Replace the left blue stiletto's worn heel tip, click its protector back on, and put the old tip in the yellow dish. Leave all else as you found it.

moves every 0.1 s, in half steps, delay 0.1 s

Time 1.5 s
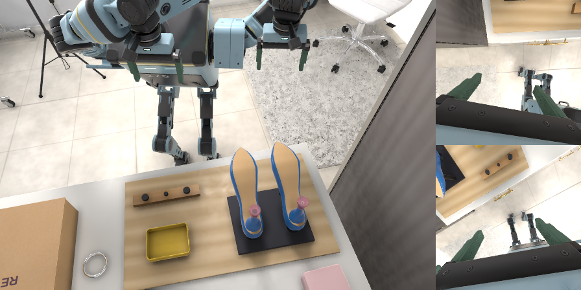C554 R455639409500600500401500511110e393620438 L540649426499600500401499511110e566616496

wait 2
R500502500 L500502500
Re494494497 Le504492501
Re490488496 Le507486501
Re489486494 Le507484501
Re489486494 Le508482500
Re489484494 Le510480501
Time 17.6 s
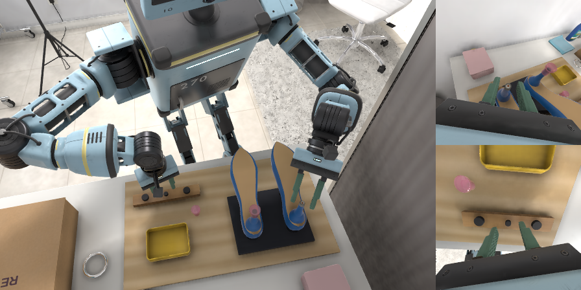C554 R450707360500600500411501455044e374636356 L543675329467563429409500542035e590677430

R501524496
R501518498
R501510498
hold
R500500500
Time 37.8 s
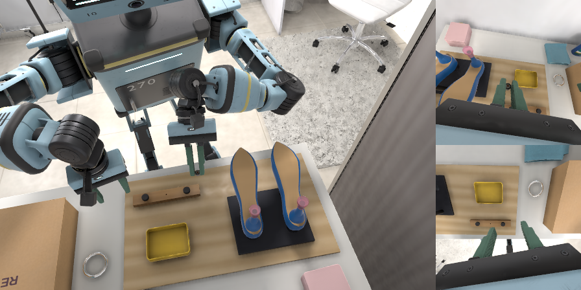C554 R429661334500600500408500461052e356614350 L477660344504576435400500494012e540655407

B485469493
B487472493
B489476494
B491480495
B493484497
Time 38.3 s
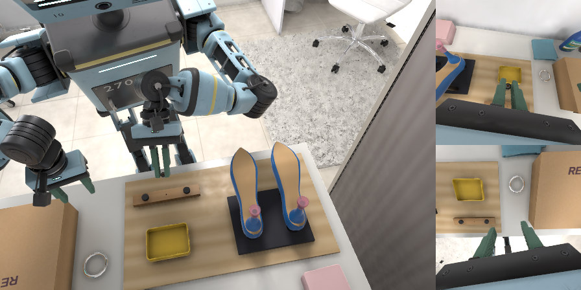C554 R408661335500600500407500463052e335614352 L457660344502576435400500497012e521655405

B495489498
B497495499
hold
hold
hold
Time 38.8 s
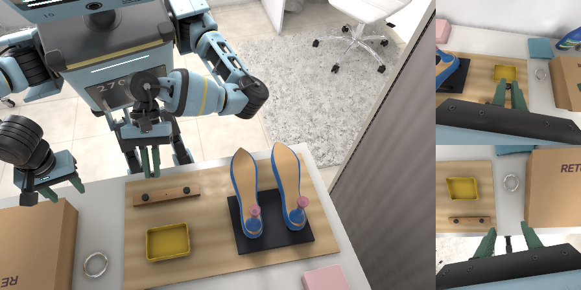C554 R404661335500600500407500463052e329614353 L452661344502576435400500497012e515655404

L498500499
hold
hold
hold
L502520480513502499500e501480496
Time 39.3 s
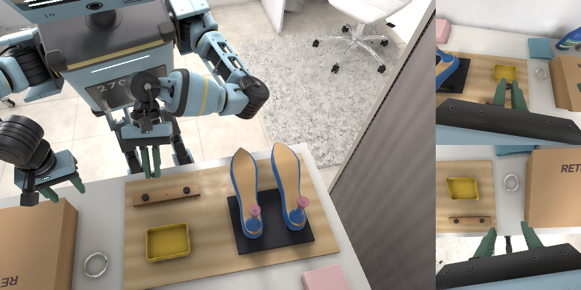C554 R404661335500600500407500463052e329614353 L452661344502576435400500497012e515655404

L502538457527504500500e493474490
L503548445533506501500e476482483
L502552442535508502500
L503552445535506500500
L501552446534506499500
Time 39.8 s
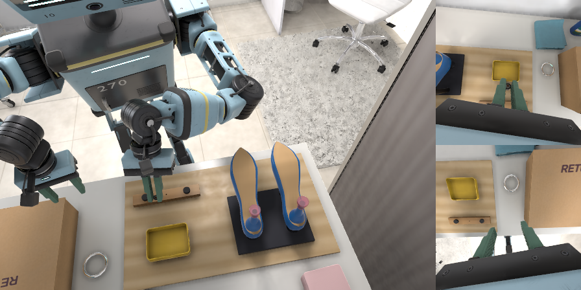C554 R404661335500600500407500463052e329614353 L453672332499591458400500502012e510651401

L501554452534506499500
L501560459534506499500
L502572463523504498500
L501586467513502499500
L502598478
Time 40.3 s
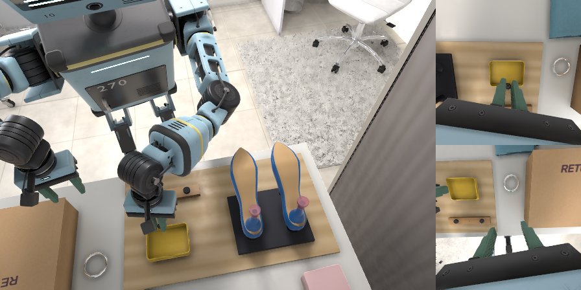C554 R404661335500600500407500463052e329614353 L453689320499599484400500507012e494650395

L501600488
L501586496
L499568498
L498546499500502500500
L500528500
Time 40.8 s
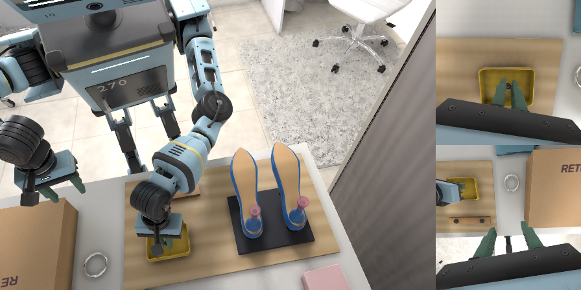C554 R404661335500600500407500463052e329614353 L453711318499599485400500507012e489660395

L500514500
hold
hold
L500500500500500500524
hold
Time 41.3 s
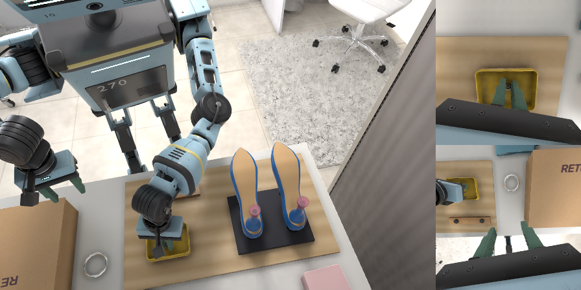C554 R404661335500600500407500463052e329614353 L453714318499599485400500508012e488662396

hold
hold
L500494500
L500472500
L499446502
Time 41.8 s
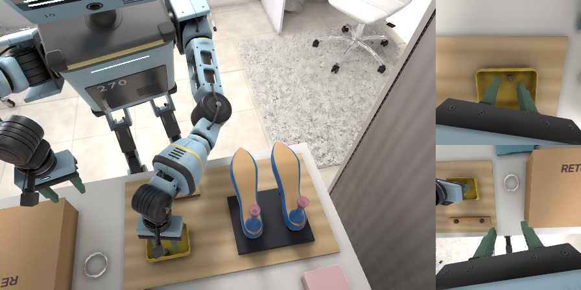C554 R404661335500600500407500463052e329614353 L453713318499599485400500508036e488661396

L497426510
L495416517
L494414521
L493424523
L494442519
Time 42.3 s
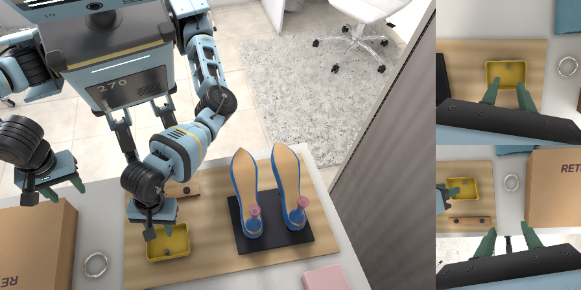C554 R404661335500600500407500463052e329614353 L452692322499599485400500508036e492654395

L496460513
L498480508
hold
hold
hold
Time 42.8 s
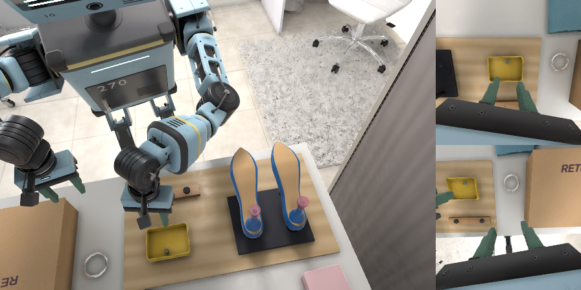C554 R404661335500600500407500463052e329614353 L451685324499599485400500508036e493651395

hold
hold
hold
hold
hold
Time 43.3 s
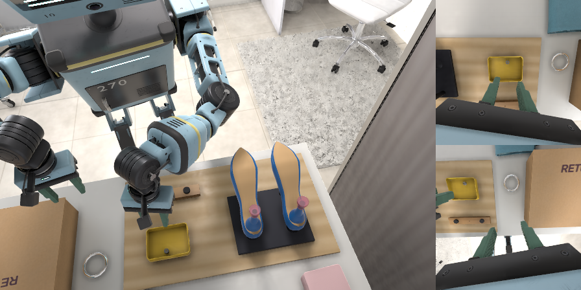C554 R404661335500600500407500463052e329614353 L451685324499599485400500508036e493651395

hold
hold
hold
hold
hold
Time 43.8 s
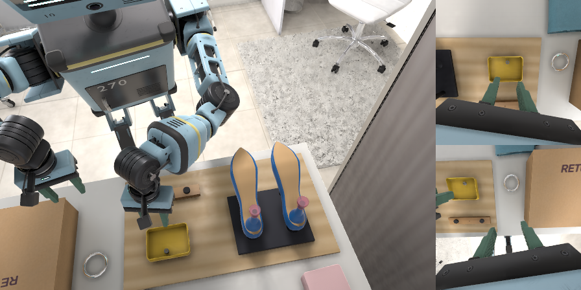C554 R404661335500600500407500463052e329614353 L451685324499599485400500508036e493651395

done
